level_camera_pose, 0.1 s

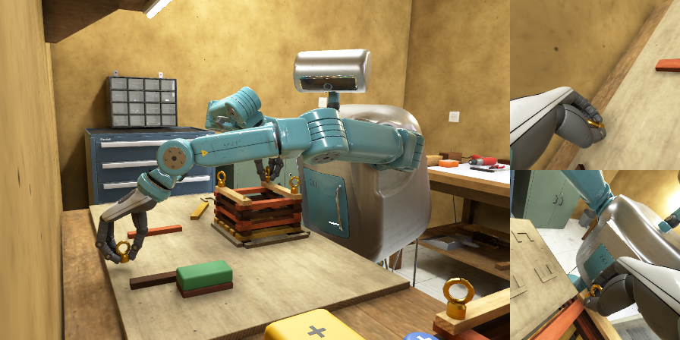R 34 197 1012, 0 100 4, 71 -3 70, 8, tips 16 36 124, 20 61 125, 4 58 125. L -250 295 693, 0 100 0, 99 0 13, 10, tips 15 -35 123, 21 -60 125, 4 -60 125. Base. Camera 338, 0 18 98, 100 -1 0
R509549503500600504571497570008t500500500i500500500m500500500 L437574423500600500599500513010t500500500i500500500m500500500 B500500500

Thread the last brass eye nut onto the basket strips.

R509549503500600504571497570000t501511496i499490497m500496498 L440562425500600499599500510000t501493498i500506498m501501499
